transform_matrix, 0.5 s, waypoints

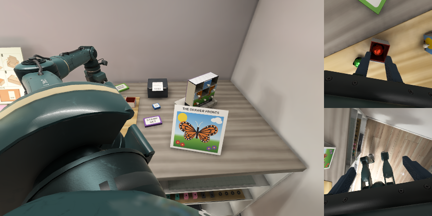R 403 -106 351, 0 0 -100, 0 -100 0, 110. L 150 787 76, 1 0 -100, 38 -92 0, 34. Base. Head 57 40. Camera 76 71 504, 42 64 -65, 84 -55 0
right matrix: 1.000 -0.002 0.001 0.403 -0.002 -1.000 0.001 -0.106 0.001 -0.001 -1.000 0.351; gripper: 0.110
left matrix: 0.923 0.384 0.008 0.150 0.384 -0.923 0.001 0.787 0.007 0.002 -1.000 0.076; gripper: 0.034
base: 0.000 0.000 0.000
head: 0.988 0.705

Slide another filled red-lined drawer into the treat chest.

left matrix: 0.922 0.385 0.048 0.148 0.385 -0.923 0.015 0.786 0.051 0.005 -0.999 0.072; gripper: 0.019
head: 0.987 0.705
